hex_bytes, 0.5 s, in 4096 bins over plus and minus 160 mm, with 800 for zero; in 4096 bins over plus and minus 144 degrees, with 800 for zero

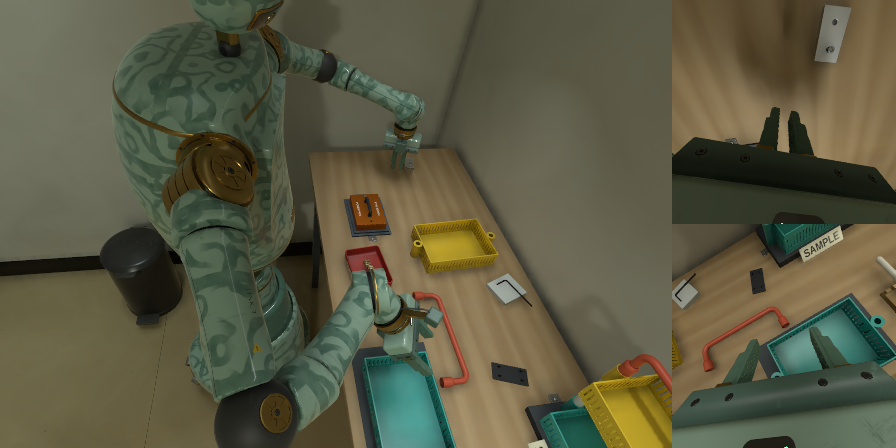R 225 719 343, 63 77 -13, -19 -1 -98, 69. L 256 796 1030, 1 100 -2, 96 -1 -27, 14. Base. Camera 861, 5 73 68, 100 -7 0

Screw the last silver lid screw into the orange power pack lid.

8008008008008008005F6B069A17FC7FC8054FCDFA800800800
